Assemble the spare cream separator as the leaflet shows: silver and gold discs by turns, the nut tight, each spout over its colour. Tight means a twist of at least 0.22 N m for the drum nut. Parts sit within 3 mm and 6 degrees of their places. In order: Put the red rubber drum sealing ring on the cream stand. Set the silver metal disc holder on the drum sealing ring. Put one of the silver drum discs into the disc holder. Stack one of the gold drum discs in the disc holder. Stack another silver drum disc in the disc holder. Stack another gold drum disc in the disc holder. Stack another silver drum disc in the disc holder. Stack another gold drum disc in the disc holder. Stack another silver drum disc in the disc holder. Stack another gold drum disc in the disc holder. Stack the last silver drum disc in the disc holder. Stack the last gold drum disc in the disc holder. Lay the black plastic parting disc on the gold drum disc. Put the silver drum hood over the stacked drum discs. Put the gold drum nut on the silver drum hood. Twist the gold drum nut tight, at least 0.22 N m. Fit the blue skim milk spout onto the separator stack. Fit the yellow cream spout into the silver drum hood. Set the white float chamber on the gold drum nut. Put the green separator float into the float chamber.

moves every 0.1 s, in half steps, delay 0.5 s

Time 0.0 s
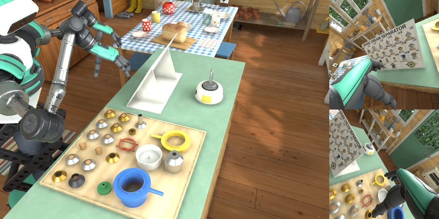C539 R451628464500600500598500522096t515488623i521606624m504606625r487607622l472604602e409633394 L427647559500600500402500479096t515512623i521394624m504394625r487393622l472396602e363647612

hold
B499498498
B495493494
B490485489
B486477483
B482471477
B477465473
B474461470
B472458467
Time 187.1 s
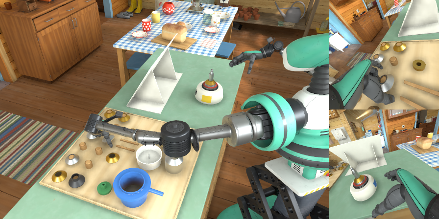C539 R603681563444565449431497572096t515488623i521606624m504606625r487607622l472604602e705677515 L436709458519598509542500409059t515502624i515398623m506457575r490460566l479461560e510650397

L502486500
L500480500
L500476500
L500476500
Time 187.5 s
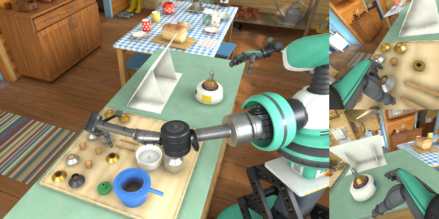C539 R602681563444565449431497572096t515488623i521606624m504606625r487607622l472604602e705677515 L436708458519598509542500409063t515506624i515400625m506457575r490460566l479461560e510650397

L500480500
L500486500
L500492500
hold
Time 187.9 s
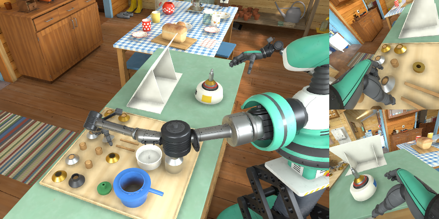C539 R603681563444565449431497572096t515488623i521606624m504606625r487607622l472604602e705677515 L436705458519598509542500409062t515506624i515400625m506457575r490460566l479461560e510649397

L500496500
hold
hold
hold
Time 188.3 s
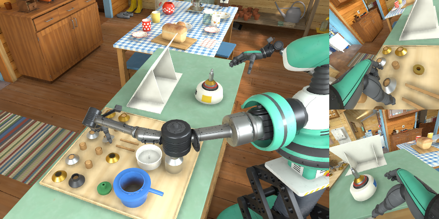C539 R603681563444565449431497572096t515488623i521606624m504606625r487607622l472604602e705677515 L436701458519598509542500409062t515506624i515400625m506457575r490460566l479461560e511649396

L509498483
L516496465
L519492451
L521492451
L519496457
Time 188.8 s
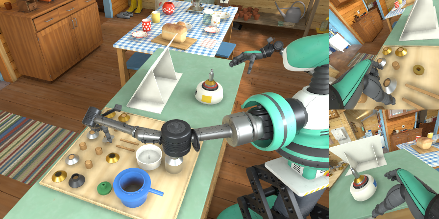C539 R603681563444565449431497572096t515488623i521606624m504606625r487607622l472604602e705677515 L436701458519598509542500409062t515506624i515400625m506457575r490460566l479461560e510649396

L514506467
L509512481
L503512492
L504508494
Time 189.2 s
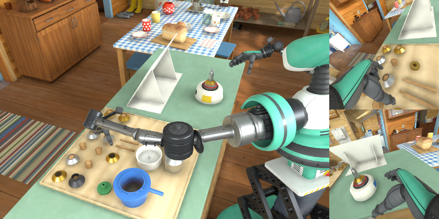C539 R602681563444565449431497572096t515488623i521606624m504606625r487607622l472604602e705677515 L439700452519598508542500409062t515506624i515400625m506457575r490460566l479461560e512645390

L505502492
L507500489
L507498489
L507496491
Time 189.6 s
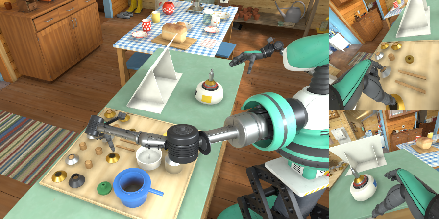C539 R603681563444565449431497572096t515488623i521606624m504606625r487607622l472604602e705677515 L442701445519598509542500409062t515506624i515400625m506457575r490460566l479461560e515641383

L505492492
L504486496
L502482498e502504494
L500486500
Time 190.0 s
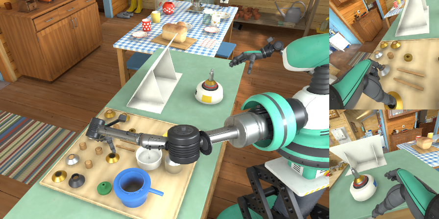C539 R602681563444565449431497572096t515488623i521606624m504606625r487607622l472604602e705677515 L442702444519598509542500409062t515506624i515400625m506457575r490460566l479461560e515640382

hold
hold
hold
L493502512t500496500i500503500
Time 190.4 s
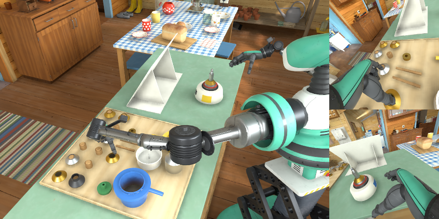C539 R602681563444565449431497572096t515488623i521606624m504606625r487607622l472604602e705677515 L444701442519598509542500409062t515506624i515400625m506457575r490460566l479461560e516639380

L484502525t500491500i500508500
L476504538t500489497i500511496
L473504540t500488490i500511491
L471504542t501487483i501511485
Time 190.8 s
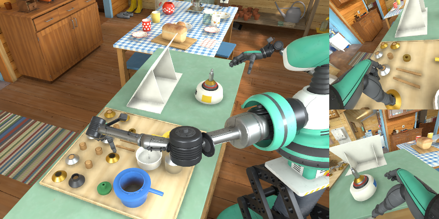C539 R602681563444565449431497572096t515488623i521606624m504606625r487607622l472604602e705677514 L444699442519598509542500409062t515506624i515400625m506457575r490460566l479461560e517639380

L473504540i501510486
L478502536t500496492i500503493
L484502527t499500499i500499500
L491502515t499497500i500502500m500500498r500500499l500500499
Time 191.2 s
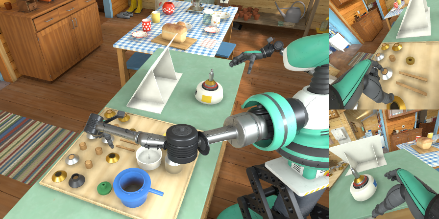C539 R602681563444565449431497572096t515488623i521606624m504606625r487607622l472604602e705677514 L440699448519598509542500409046t515495623i515411624m506457575r490460566l479461560e514642385

Lt500498499i501502498m500500499r499500500
Lt500498499i500501499
L500500498t500497499i500502500m500500499r500500498l500500499
Lt500501499i500500499m500500501r500500501l500500501
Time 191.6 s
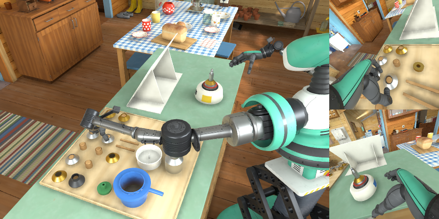C539 R602681563444565449431497572096t515488623i521606624m504606625r487607622l472604602e705677514 L435700455519598509542500409030t516485607i516422609m506457575r490460566l479461560e511648396

Lt500501500r500500501
Lr500500501
Ll501500500
Lt500503501i500498501
Lt499506506i499495507
